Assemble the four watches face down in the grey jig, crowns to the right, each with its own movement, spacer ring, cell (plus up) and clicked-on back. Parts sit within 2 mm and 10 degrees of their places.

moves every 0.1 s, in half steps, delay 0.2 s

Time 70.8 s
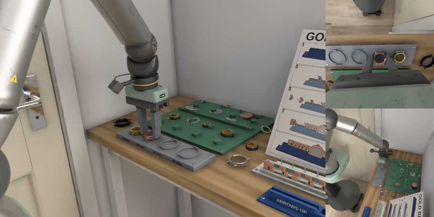C521 R484598459500600500428500569037e457481395

R500502500
hold
hold
R500502500500500500510
R500502500500500500506
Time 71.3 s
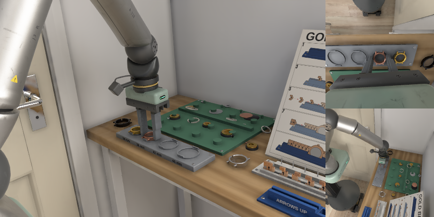C521 R484598459500600500428500569037e458481395

R500500500
hold
hold
hold
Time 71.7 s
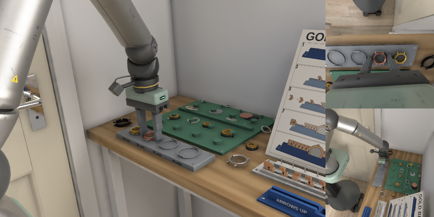C521 R484599459500600500428500569043e458481395

R500496500
R500490500
R503482498
R510476494500504500506
R525472484500508500500
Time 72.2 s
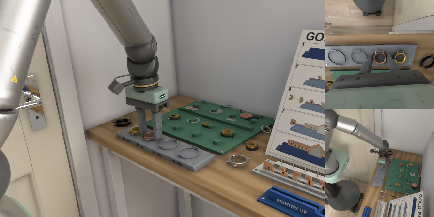C521 R484597459500600500428500569043e457481395

R544474472500512500500
R561480458498516501500
R573484451500520500500
R579490445500524500500
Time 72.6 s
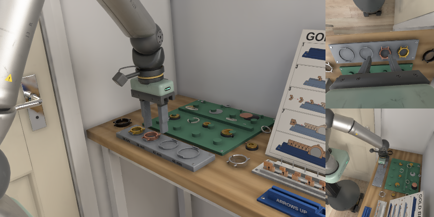C521 R490592456500600500432500573049e456479391

R582494443500526500500e525506477
R585500443500526500500
R585506440500528500500
R582512443499528498500
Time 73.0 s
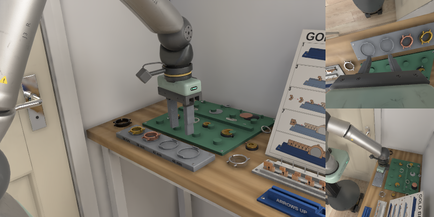C521 R507589444500600500446500584049e460479386

R579518445499528498500
R568522454500526500500
R554526463500522500500
R536526475499520498500
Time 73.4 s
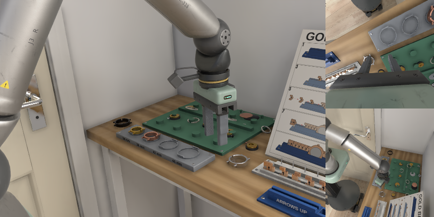C521 R525592431500600500465500594049e467482383

R520524487499516498500
R508516495500512500500
R502510499500508500500
R500506500
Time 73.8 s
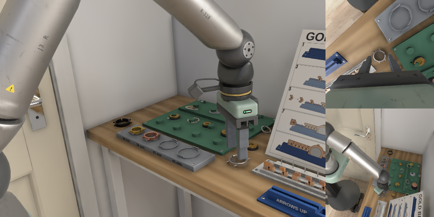C521 R534597425500600500480500598049e473486383

hold
hold
hold
hold
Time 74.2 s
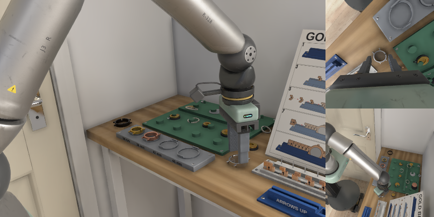C521 R534599425500600500483500599049e474487384

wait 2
R500502500
R500504500
R500508500
R500508500
R500508500
R500508500
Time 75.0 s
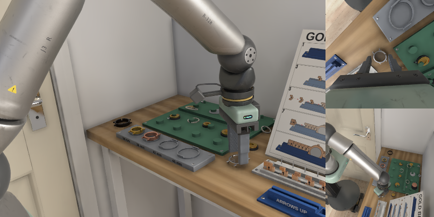C521 R534600425500600500483500599049e474487384

R500508500
R500506500
hold
hold
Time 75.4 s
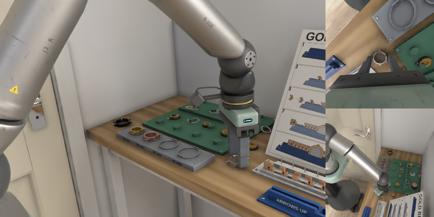C521 R534601425500600500483500599049e475488384

R500500500502500499489
hold
hold
hold
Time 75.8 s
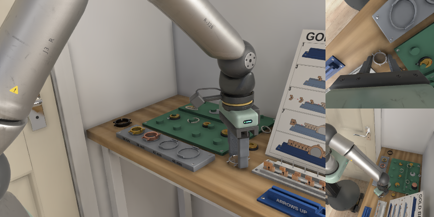C521 R534602425500600500483500599041e475488384

R501500502500500500495
hold
R500500500
hold
hold
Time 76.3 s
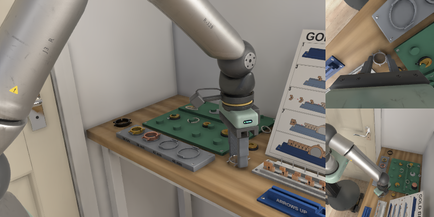C521 R534602425500600500483500599041e475488384

R500494500
R500488500
R500480500
R498474501500498500500
R493472504500492500500
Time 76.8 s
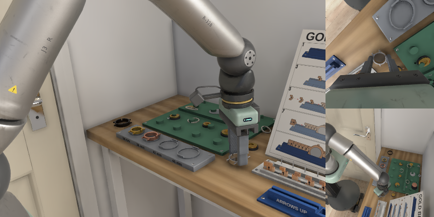C521 R534600425500600500483500599041e474487384

R487476506498488501500
R482482509498480501500
R480484513500472500500
R477488512500464500500
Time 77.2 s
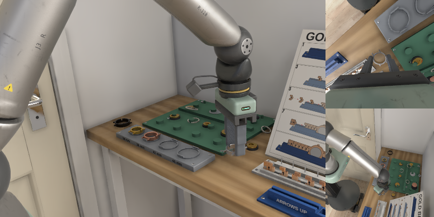C521 R532594426500600500476500597041e471485383

R477490512501458502500
R477490512501452502500
R475492513500446500500
R476494515500442500500e497496488
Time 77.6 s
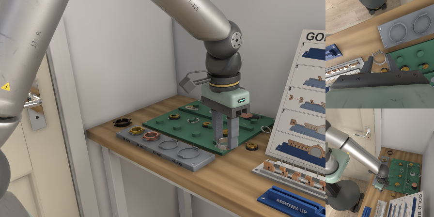C521 R527592429500600500449500586041e469483382

R476496515500438500500e500498486
R477496512500432500500
R474496515500430500500
R474496515500428500500
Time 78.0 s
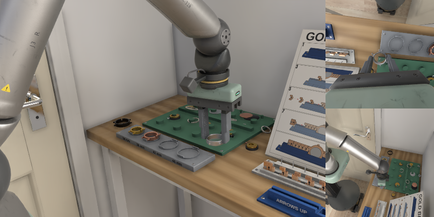C521 R522591432500600500416500554041e468482379

R475496513500424500500
R475498513500422500500
R476500515500422500500
R476500515500422500500
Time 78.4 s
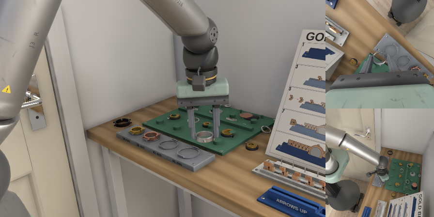C521 R516590435500600500400500500041e467481377

R475500513500424500500
R475500513501424502500
R475500513501424502500e513506487
R475502513500426500500e513506487
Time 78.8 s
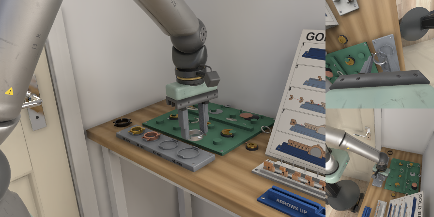C521 R511590438500600500418500443041e468482376

R475502513500430500500
R475502513500434500500
R475504513500436500500
R474506515500442500500
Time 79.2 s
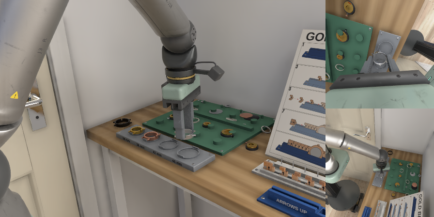C521 R505590441500600500460500408041e471483373

R476506515500446500500
R478506514501452502500
R477510512501458502500
R479514511500466500500
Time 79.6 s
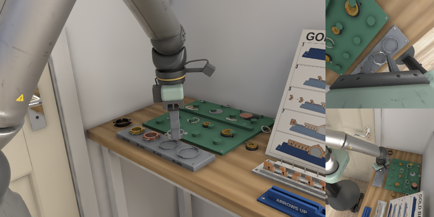C521 R500591445500600500503500400041e473484373

R482514512500474500500
R488512508500482500500
R494510502500488500500
hold
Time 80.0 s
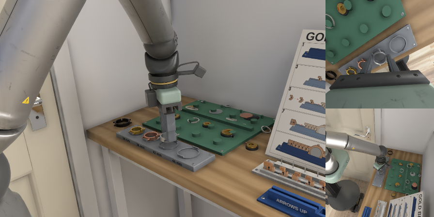C521 R496594447499600500527500404041e475486374

R500502500500498500500
hold
hold
hold
hold
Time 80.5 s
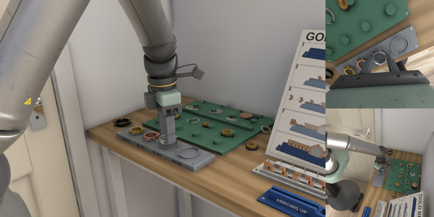C521 R495595447500600500531500405041e476487374

hold
R500502500
R500504500
R500508500
R501510502500498500500
R501510502
R500510500
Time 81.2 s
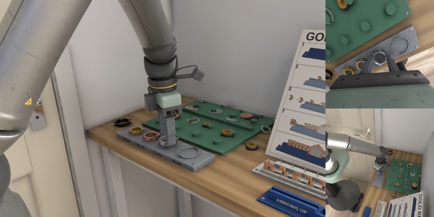C521 R495596447500600500531500405041e477487374

R499508498
R500504500
hold
hold
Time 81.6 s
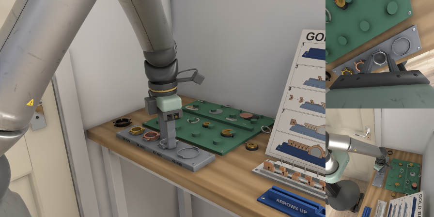C521 R495598447499600500532500405041e478488375

R500502500500500500510
R500500500502500499506
hold
hold
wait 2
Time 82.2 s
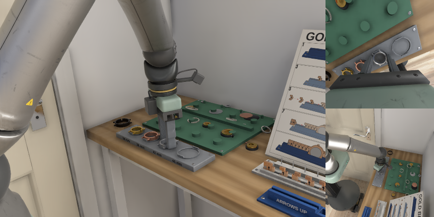C521 R495598447500600501532501405041e478488375

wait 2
R500496500
R500490500
R498482504500502500500
R494476509498504501506
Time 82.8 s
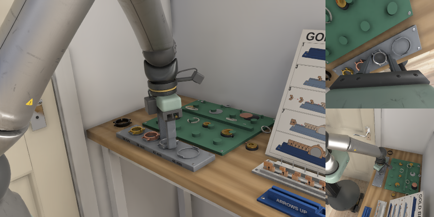C521 R495598447500600501532501405047e478488375

R482474524500506500500
R471476540500508500500
R459478558500514500500
R450484570500518500500
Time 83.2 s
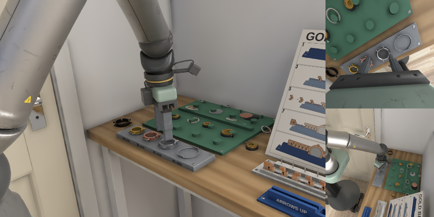C521 R492593451500600500528500404053e475486375

R445490578500520500500
R443496582500520500500e498518563
R440500581500522500500e497520566
R442506580500524500500
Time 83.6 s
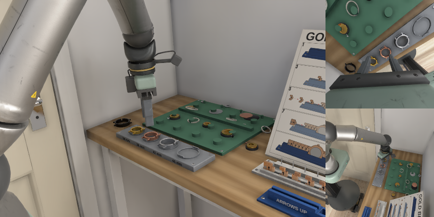C521 R481589467500600500515500401053e473487386

R444512579500522500500
R447518577500522500500
R454522565502522499500
R463526550502520499500
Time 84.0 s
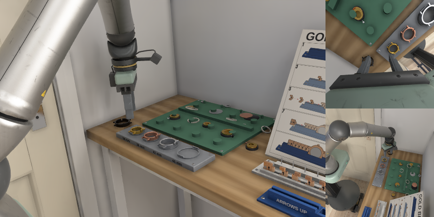C521 R469591485500600500498500400053e472492401

R476526532500516500500
R489524519500512500500
R495516508502510499500
R499508503
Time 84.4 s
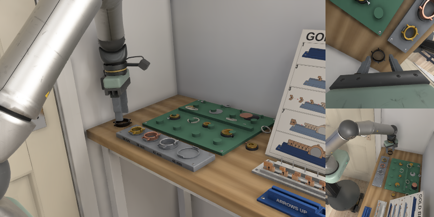C521 R462597494500600500483500401053e469497413

R498504501501502502500
hold
hold
hold
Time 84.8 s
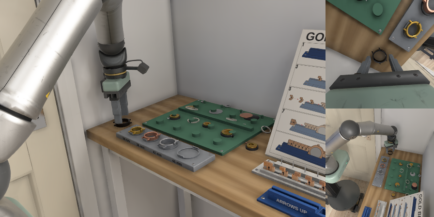C521 R461599495500600500479500402053e468498415

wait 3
R500502500
R500506500499500498500
R501508502
R499508503
R500510500
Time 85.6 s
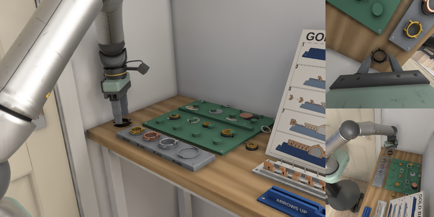C521 R461599495500600500479500402053e468499415

R500510500
R500508500
hold
R500502500
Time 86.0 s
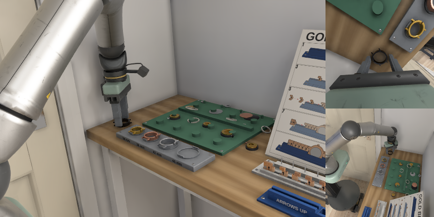C521 R461601495500600500480500402053e469500416

R502500499500500500488
hold
R500500500
hold
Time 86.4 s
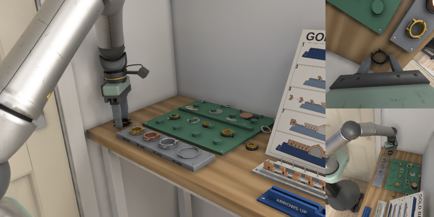C521 R461602495501600500480500402045e469500416

R500500500500500500496
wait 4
R500494500
R502486499500504500500
R510476489500510500500
R518470476500518500500
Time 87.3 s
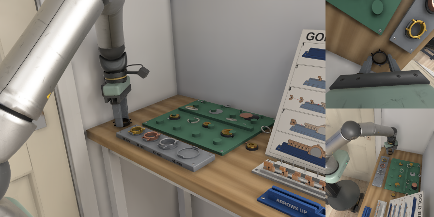C521 R461601495500600500480500402045e469500416

R526470462500528500500
R533474455500536500500
R536478453500544500500
R536484453500550500500
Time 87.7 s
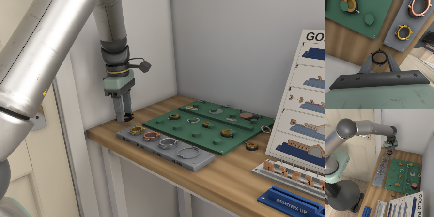C521 R465596490501600500466500406045e467494410

R537488450498556501500
R537490450498560501500
R537490450500566500500
R537492450500570500500
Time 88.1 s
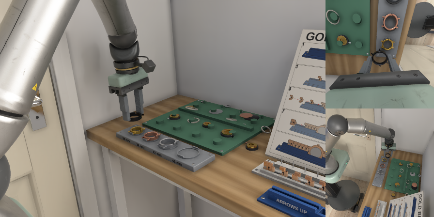C521 R473592480500600500434500425045e465488402

R539494449500572500500e488482470
R539496449500572500500
R537496450500574500500
R535498451497574499500
